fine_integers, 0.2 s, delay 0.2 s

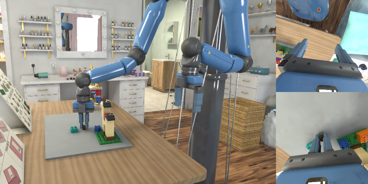R 527 -188 29, 0 0 -100, -88 48 0, 14. L 251 220 194, 0 0 -100, 0 100 0, 94. Base. Camera 871 848 424, -52 -83 -20, -85 53 3
52748,-18758,2853,15965,-26988,7,1436,25057,21962,19444,-4,-31414,-3,9400,0,0,0

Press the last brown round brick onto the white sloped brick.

52643,-18527,6760,15613,-27200,10,34,25064,21963,19443,-4,-31415,-3,9400,2,1,-4
